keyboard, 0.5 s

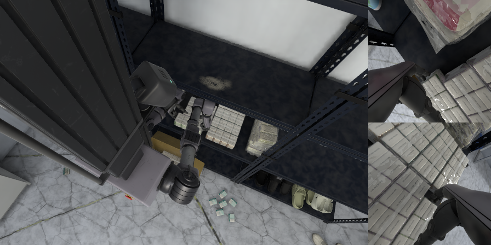R 155 1392 647, -60 79 8, 69 57 -44, 96, tips 15 -12 123, 25 96 126, 5 106 125, -11 40 66, -27 37 59. L 23 1387 709, 63 63 -45, 67 -74 -10, 96, tips 15 12 123, 26 -107 124, 5 -105 125, -11 -40 66, -27 -38 59. Base. Camera 2152, 3 91 42, 100 -3 0

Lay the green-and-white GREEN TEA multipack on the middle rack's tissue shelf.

R> d6 r39 s3 i1 e1 j2 L> d2 index 0 5 2 middle 0 -4 0
